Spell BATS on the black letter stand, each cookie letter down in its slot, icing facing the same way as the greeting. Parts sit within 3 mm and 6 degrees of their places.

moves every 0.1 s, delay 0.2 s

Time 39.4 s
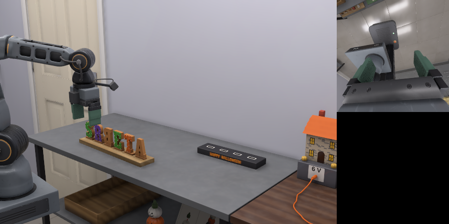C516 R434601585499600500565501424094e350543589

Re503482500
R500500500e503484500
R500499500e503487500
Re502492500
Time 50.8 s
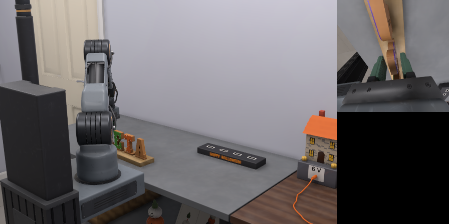C516 R432654715499600501571500570031e436553646

R500504500
hold
hold
R500494500
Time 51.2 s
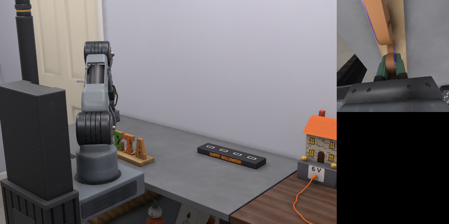C516 R432657715499600501571500570016e436554648

R501487500
R502478501500501500500
R504474504500504500500
R511479511500511500500
R519488516500519500500
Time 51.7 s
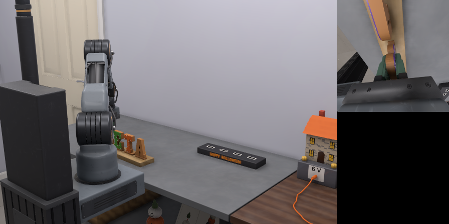C516 R432651715499600501572500570016e437552645

R528494514500526501500
R537496508500532501500
R546498497500537500500
R552499488499540500500
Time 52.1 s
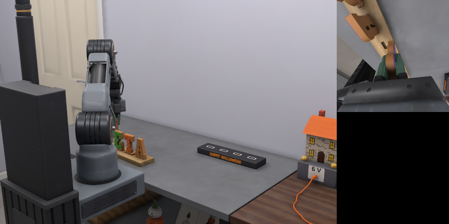C516 R440645720499600501588501548016e440553646

R554499483500542500500
R555499481500542500500
R555499481499542500500
R555499482499542500500
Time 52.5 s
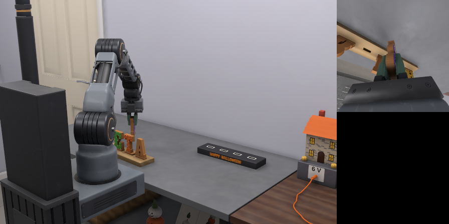C516 R462644716499600501599501488016e450551644

R555499482500542500500
R554499481500542500500
R555498482500542500500
R555499482499542500500
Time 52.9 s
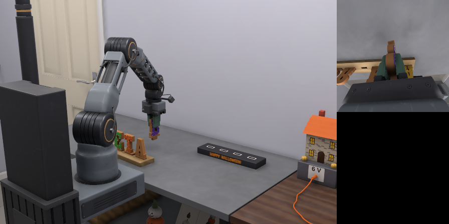C516 R487644708499600500572501430016e460550640

R555499481499542500500
R554499482500542500500
R553499483500541500500
R552500485500539500500
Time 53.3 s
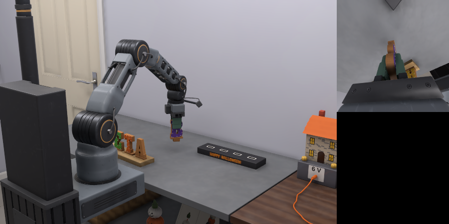C516 R508644700499600500522500403016e471553637

R547502493500534499500
R540504504500528499500
R532507516500521500500
R525509522500516500500
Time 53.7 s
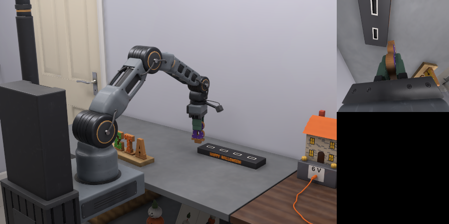C516 R534644693499600501457500410016e482559636

R516507519500510500500
R509504512500505499500
hold
R500500501500500500500
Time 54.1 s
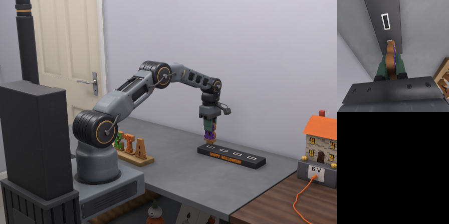C516 R545647700498600500435499424016e489574641

hold
hold
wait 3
R499503500
R499506499
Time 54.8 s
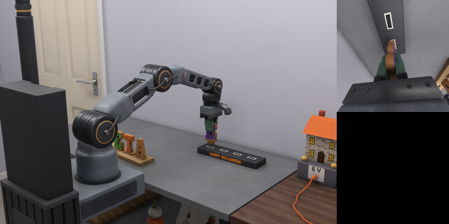C516 R546648702499600500434500425016e490576642

R499506499
R499505500
R499506500
R500508500
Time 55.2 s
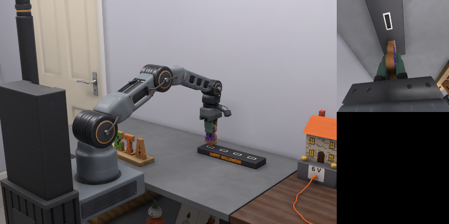C516 R546650701499600500434500425016e490576642

R501509500
R500509500
R500507500
R500504500
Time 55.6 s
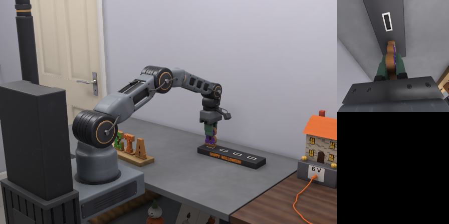C516 R546653701499600500434499425016e490578643

hold
hold
R500501500501500500513
hold
hold
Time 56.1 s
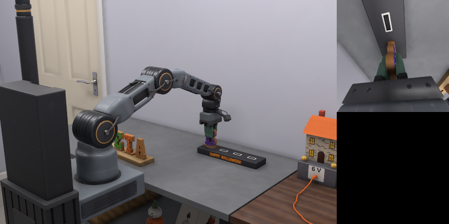C516 R546655701499600500434500425016e490579643

hold
hold
hold
hold
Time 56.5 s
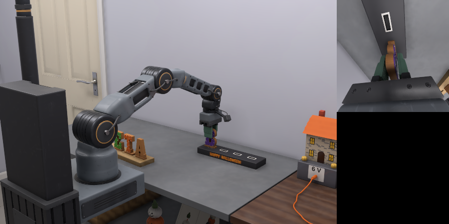C516 R546655701499600501434500425028e490578643

hold
R500492500500500500517
R499483500
R497473499
R493468497
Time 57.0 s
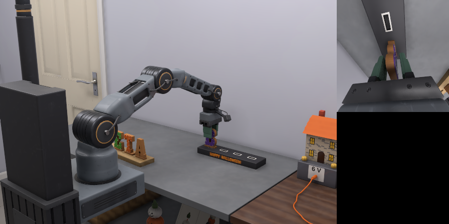C516 R546655701499600501434500425033e490578643

R483475494500501500500
R472486490
R459494485
R448498481499501501500
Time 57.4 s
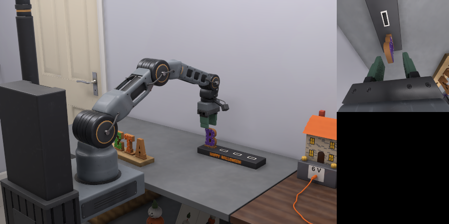C516 R542642700500600501433501426046e486568640

R442500479499502501500
R442500479500502500500
R442500479
R441500479500501501500
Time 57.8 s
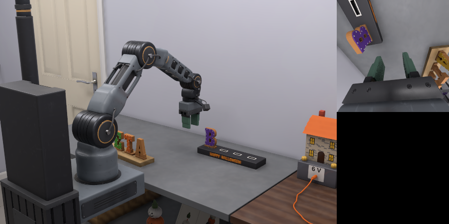C516 R520641692499600501432500427046e474552633

R440501479500502501500
R441502479
R445506481499501501500
R452509484
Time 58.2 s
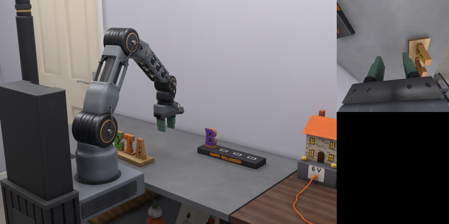C516 R494641683500600501430501428046e459540624

R466509489500501501500
R480507493
R491504497
hold
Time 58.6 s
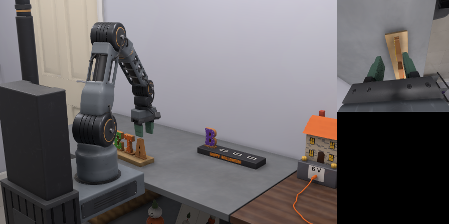C516 R473644676500600501429500429046e451536618

hold
hold
hold
R499507500
R498514499500500500492
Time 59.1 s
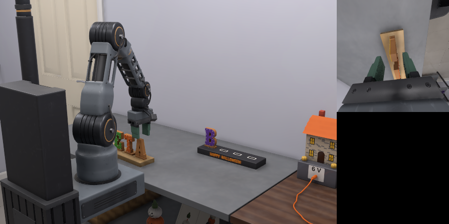C516 R471645675499600501429500430046e450535618

R499519499
R500521500500500500484
R500519500
R500514500500500500462
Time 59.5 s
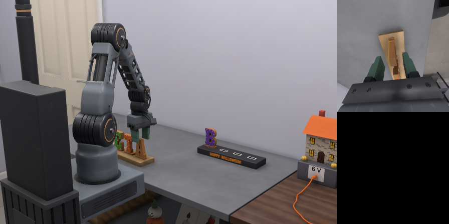C516 R471650675499600500429500430046e451537621

R500508500
R500503500
R500501500
hold
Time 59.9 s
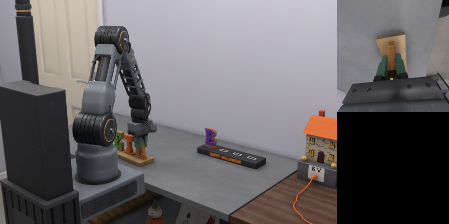C516 R471656675499600500429499430016e453539626

hold
R500494500
R500486501
R503478502500497500500
R506476505500491500500
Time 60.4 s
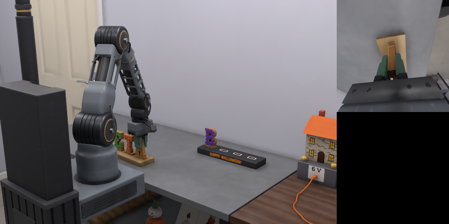C516 R471656675499600500429499430016e453539625

R513482512500481500500
R520490518500472499500
R529496517500464499500
R536498511500459499500
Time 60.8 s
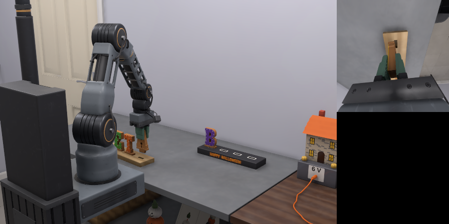C516 R473647678499600501441500419016e452537621

R540498504501457499500
R541498500500456499500
R542499498500456499500
R543499497500456499500
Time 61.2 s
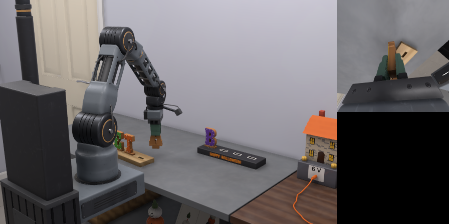C516 R489645683499600501497501400016e458540625

R543499496500456499500
R542499496500456499500
R542499497500456499500
R542499497500456499500
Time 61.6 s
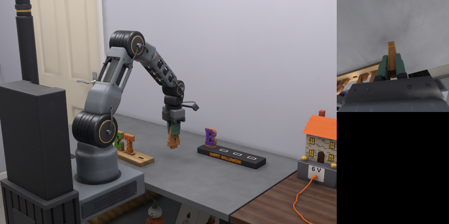C516 R508645681499600501560501420016e467544627

R542499497500456499500
R542498497500456499500
R543498497500456499500
R543499498500457499500
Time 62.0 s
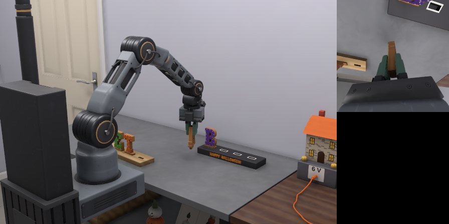C516 R526645680499600501597501476016e476550628

R542502504500458499500
R541504511500460499500
R535507519500467499500
R528509523500476499500
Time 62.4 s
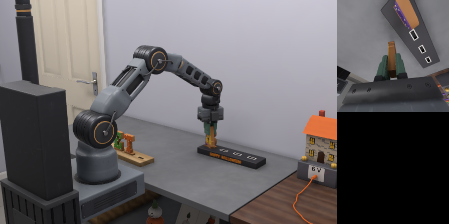C516 R545645680499600501591501541016e487559630

R518507519500485499500
R509504512501492500500
R503501506501496500500
hold
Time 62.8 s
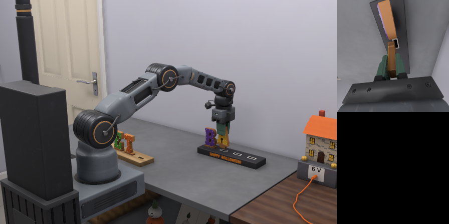C516 R558648688499600500569501572016e495576636

hold
R500500500
hold
hold
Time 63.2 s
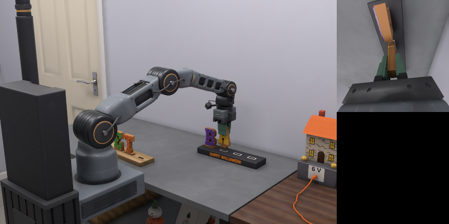C516 R559648689499600501566500575016e496578637

hold
R499503500
R499508501
R499510501
R500509501
R500508500
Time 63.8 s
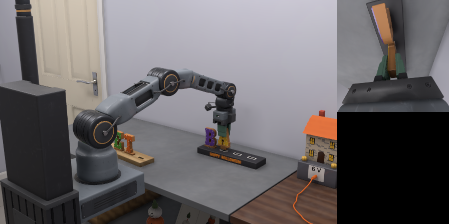C516 R559651689499600501566500575016e496579637

R500509500
R500507500
R500504500
hold
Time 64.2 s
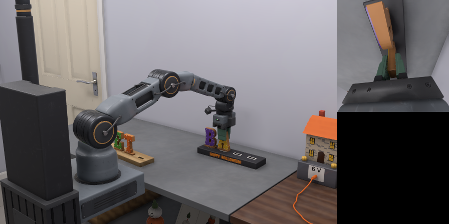C516 R559655690499600501566500575016e496580637

hold
R500502500500500500513
hold
hold
hold
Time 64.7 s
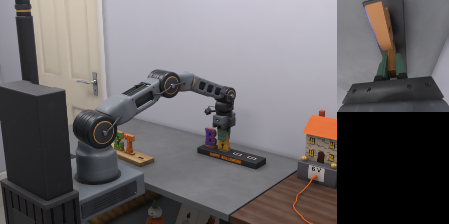C516 R559655690500600500566500575016e496581638

R501501500
hold
R500499500
hold
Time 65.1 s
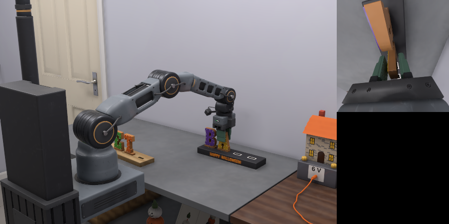C516 R559655690499600500566500575029e497581638

hold
R500493500500500500517
R500484500
R497474499
R493469499
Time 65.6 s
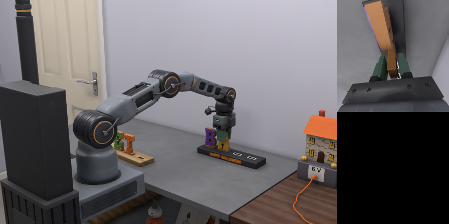C516 R559654690499600500566500575029e496580637

R485474500
R474485500
R459493500500501500500
R448498499
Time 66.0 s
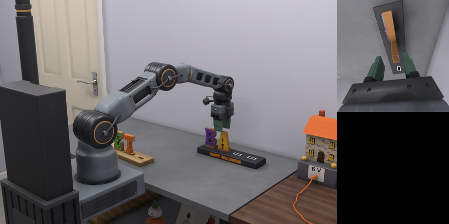C516 R556642689500600501566500575046e493572636

R442500498500501501500
R440500499500501501500
R440500499500501500500
R440500499500501500500
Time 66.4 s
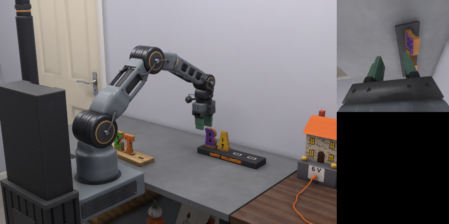C516 R534641689500600501567500574046e481556633

R440500499500502501500
R440500499
R439500499
R439500499500501501500
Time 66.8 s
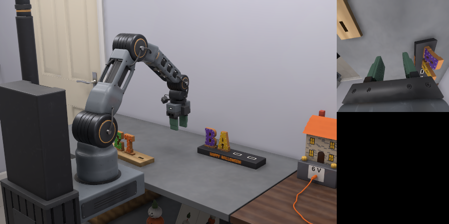C516 R507641689500600501569499572046e466545629

R440501499
R441502499500501501500
R445505500
R452508500500501501500
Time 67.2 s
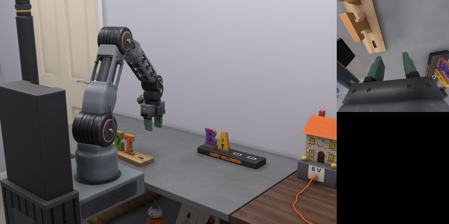C516 R480641688500600501570499571046e454539625

R466508500
R480506501
R491503501
R497501501
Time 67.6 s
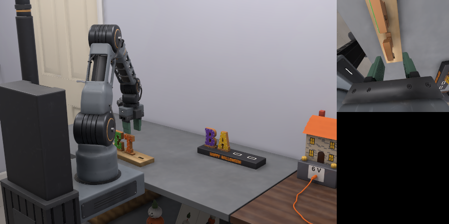C516 R460644688500600501571500570046e447538625

hold
hold
hold
R500508500
R500516501500500500492
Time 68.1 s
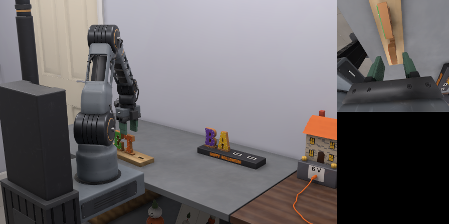C516 R457645688499600501571500570046e446538625

R500520501
R500521501500500500484
R500519500
R500514500500500500465
